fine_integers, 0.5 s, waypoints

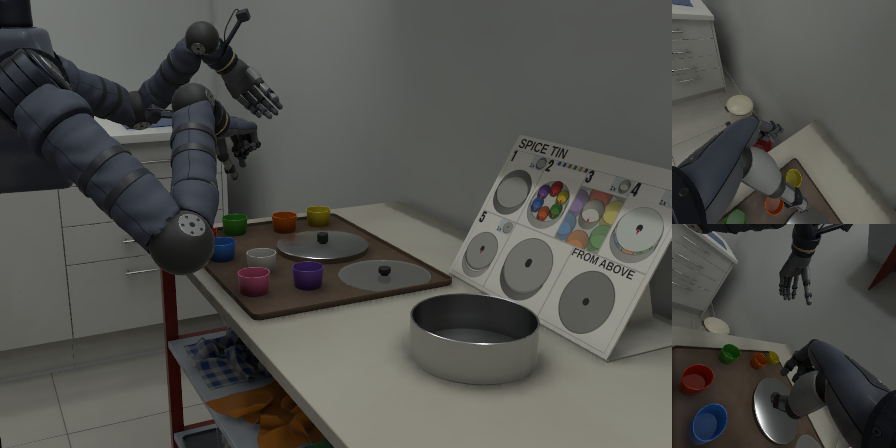R 438 -22 195, 29 23 -93, 58 73 36, 15, tips 15 25 124, 15 68 125, 6 43 75, -10 40 66, -22 39 60. L 589 218 289, 63 -43 -65, -31 -90 29, 96, tips 15 12 123, 21 -106 124, 4 -106 125, -13 -107 122, -28 -104 102. Base. Camera 92 -1460 501, 35 90 -28, 93 -36 0
43781,-2219,19530,9812,27296,4729,1519,1462,2541,12411,1512,6784,12546,634,4336,7468,-1005,4021,6640,-2159,3875,5951,58927,21802,28891,25265,-2506,10309,9600,1504,1198,12309,2111,-10565,12424,397,-10618,12530,-1256,-10690,12154,-2814,-10438,10221,0,0,0

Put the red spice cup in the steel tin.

37930,4847,16212,1927,26334,2918,1495,1472,2545,12412,1508,6860,12503,628,4330,7471,-1008,4027,6657,-2136,3874,5951,58907,21775,28909,25262,-2513,10305,9600,1502,1195,12310,2111,-10563,12425,397,-10616,12531,-1257,-10692,12153,-2815,-10437,10222,16,0,4
